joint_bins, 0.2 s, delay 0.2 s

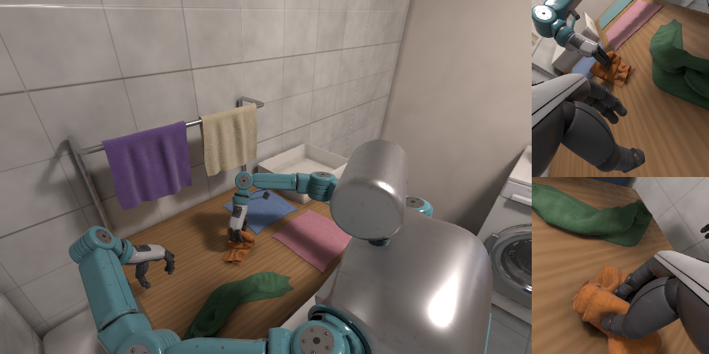R joints 96 11 -78 53 107 -81 -68, 594 -33 51, 3 -9 -100, -31 95 -10, 12, tips 14 28 125, 21 54 126, 4 55 126. L joints 89 40 -48 61 100 -100 -69, 597 286 132, 0 -1 -100, 1 100 -1, 50, tips 15 -14 124, 21 -79 126, 4 -79 125. Torso joints 185. Base. Camera 30 456 762, 57 -64 -51, -75 -66 -1

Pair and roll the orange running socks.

139 114 110 125 124 125 138 2 128 128 128 128 128 128 128 128 128 128 128 128 128 128 128 128 134 128 128 128 128 128 128 128 128 128 128 128 128 128
